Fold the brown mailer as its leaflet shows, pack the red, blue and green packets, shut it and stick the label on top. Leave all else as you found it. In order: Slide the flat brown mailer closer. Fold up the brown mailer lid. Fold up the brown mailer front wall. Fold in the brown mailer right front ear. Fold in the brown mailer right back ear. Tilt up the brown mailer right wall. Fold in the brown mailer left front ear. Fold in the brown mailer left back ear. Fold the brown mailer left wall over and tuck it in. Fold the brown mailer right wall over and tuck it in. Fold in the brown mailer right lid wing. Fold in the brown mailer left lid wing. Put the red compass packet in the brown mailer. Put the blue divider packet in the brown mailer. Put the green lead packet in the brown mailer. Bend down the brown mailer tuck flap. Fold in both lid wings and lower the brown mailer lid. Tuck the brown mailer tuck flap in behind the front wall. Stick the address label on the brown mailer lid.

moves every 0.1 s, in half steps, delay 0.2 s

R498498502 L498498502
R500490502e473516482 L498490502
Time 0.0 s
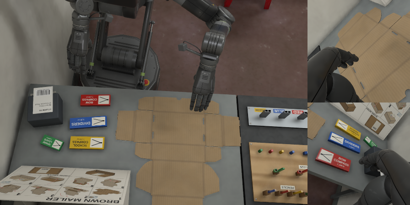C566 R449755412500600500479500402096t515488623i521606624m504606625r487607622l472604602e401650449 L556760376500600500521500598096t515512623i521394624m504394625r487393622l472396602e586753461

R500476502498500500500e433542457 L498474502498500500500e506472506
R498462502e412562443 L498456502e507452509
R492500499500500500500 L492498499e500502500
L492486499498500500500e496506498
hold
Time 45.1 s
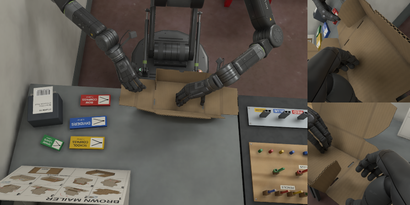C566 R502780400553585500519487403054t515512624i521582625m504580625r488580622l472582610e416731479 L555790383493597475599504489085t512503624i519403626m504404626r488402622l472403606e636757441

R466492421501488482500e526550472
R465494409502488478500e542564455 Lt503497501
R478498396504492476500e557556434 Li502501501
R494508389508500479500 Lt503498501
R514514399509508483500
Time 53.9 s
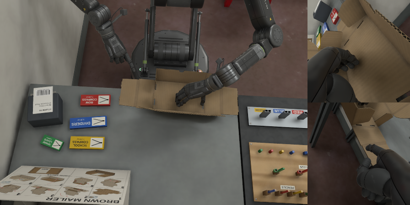C566 R479787433500600500557500418000t527584588i526638603m505532597r491532598l480533594e409715502 L555790383493597475599504489086t512504624i519403625m504403625r488402622l472403606e636757442

R515570513498518500500t497500500m500499493r500496490l504499495
R512564501498516500500t497500500i500500499m500501494r500498492l504500495
R509548491498514500500t497500500m500501495r500499493l503500496
R504524468498510500500i501500500m500502496r500500494l503500496e506526472
R500504450500506500500m500502496r500500494l503500495
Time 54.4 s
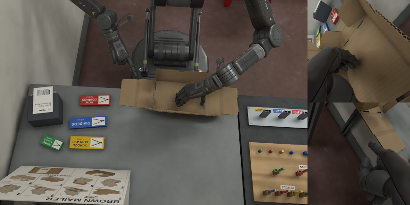C566 R482802437500600499545499411000t528583587i526644597m505528582r492524583l483528585e410723499 L555790383493597475599504489086t512504624i519403625m504403625r488402622l472403606e636757442

R498488448500504500500m500502496r499501495l502500496
R499476462502502500500i500499500m500502496r499501495l502500496
R502452476502498502500m500502496r499502496l502500496
R503432486502494502500i499501498m500503496r500502496l502500496
R509422487502486500500i498502497m500503496r500502496l502501496
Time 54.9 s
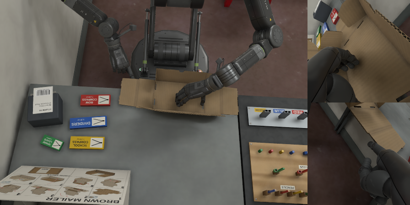C566 R483803427501600499539499408000t526584587i528643598m505531575r492525574l482527578e412727492 L555790383493597475599504489086t512504624i519403625m504403625r488402622l472403606e636757441

R517422481500480500500i497504496m500503496r499502496l502501496
R530430474500474500500m500503496r499502496l502501496
R541440467500468500500i498501499m500503497r499503497l501501496
R555458464500468500500i500500501m500503497r499503497l501501496
R563474467500470498500i504499501m500503497r499503497l501501496
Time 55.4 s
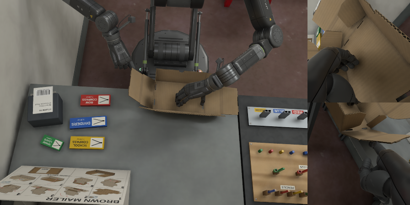C566 R485787424500600500549500413000t526584587i525645595m505535569r492528568l482527573e411723490 L555790383493597475599504489086t512504624i519403625m504403625r488402622l472403606e636757441

R552488474500476498500i507500500m500503497r499503497l501501496
R525496484500484500500i509499500r500503497l501502496
R482504495498488498500i509500499r500503497l501502496
R446508504496490498500i508500498r499503497l501502496
R430506525496494498500i503501498r499503497l501502496 L502514502
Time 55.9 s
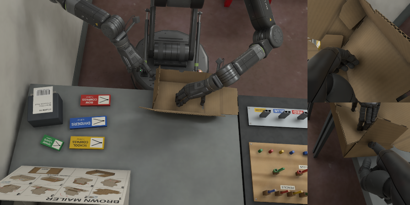C566 R497779416500600500569500428000t526584587i526643598m505540564r491533563l482529567e416727477 L555790383493597475599504489086t512504624i519403625m504403625r488402622l472403606e636757441

R436502547498500498500i496502498l500502496 L500506502
R454496575500510500500i489500501l500502497 L500488500
R475490590502518502500i489500502l500502497 L502468500
R507474565506526502500i496500501l500502497 L508444503502494500500
R536462525508530505500i502500500l500502497 L519434507506486502500t500501500i500499500m500499500
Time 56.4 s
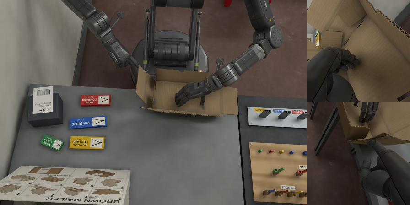C566 R484780422502600498572497431000t526584587i531644596m505540564r490537558l481532561e410718496 L555789383494597476599503489086t513504624i520403625m504403625r488402622l472403606e636757441

R561452485508534505500l500502497 L531440508510478503500t500501500
R548466478506524504500l500502497e512530423 L526466506510482503500
R521486488i501500500l500503498 L512488503
R502498498l499503498
hold
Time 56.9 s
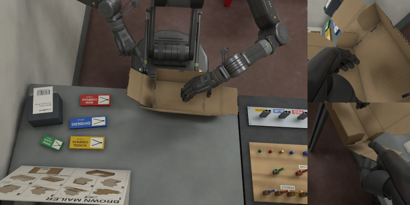C566 R490772431500600502553502415000t526584587i526643597m505540564r490538558l480535557e411719491 L559776384496598480600504500087t515504624i521403625m504403626r488402622l472403606e640752440

hold
hold
R519486491502506500500 L510490503502494502500
R538472481502516502500 L522480506506486502500
R561458465504526504500 L535470513512476505500
